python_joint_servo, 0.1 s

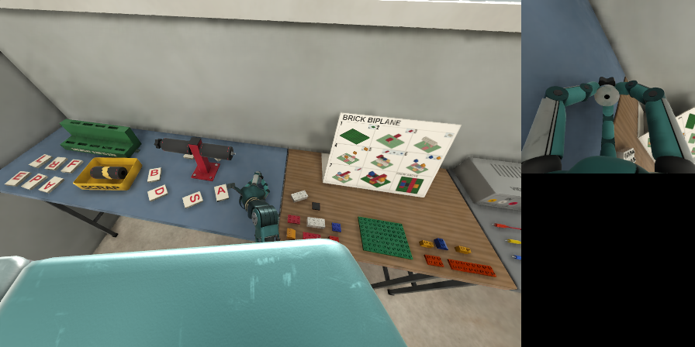R joints -93 2 118 22 -67 56, 55 510 55, 23 92 -31, 87 -6 49, 27, tips 0 -24 151, 18 11 152, -17 10 151. Torso joints 565. Base. Head 86 52. Camera 35 76 653, 4 61 -79, 100 -7 0
arm.servo_j([-1.627, 0.042, 2.055, 0.377, -1.178, 0.973])
arm.gripper.move(0.027)
arm.move_thumb(0.000, -0.024, 0.151)
arm.move_index(0.018, 0.011, 0.152)
arm.move_middle(-0.017, 0.010, 0.151)
torso.move(0.565)
base.move(0.000, 0.000, 0.000)
head.move(1.501, 0.907)

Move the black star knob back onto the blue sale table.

arm.servo_j([-1.633, 0.032, 2.002, 0.387, -1.110, 0.965])
arm.gripper.move(0.012)
arm.move_thumb(0.000, -0.017, 0.149)
arm.move_index(0.016, 0.008, 0.151)
arm.move_middle(-0.011, 0.002, 0.147)
head.move(1.499, 0.907)
